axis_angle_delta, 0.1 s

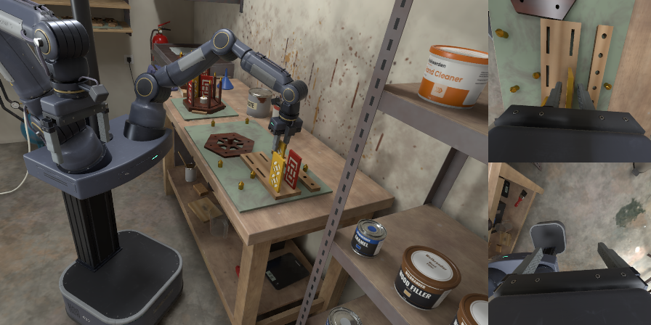R 330 -331 1187, 0 0 -100, 0 -100 0, 110. L 589 276 1009, -11 9 -99, 62 79 0, 30. Base. Camera 897 -730 1546, -35 79 -51, 89 45 10

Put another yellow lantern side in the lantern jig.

right position: 0.0 0.0 0.0
left position: 0.0 -0.1 0.0; gripper: 0.0
base: 0.0 0.0 0.0
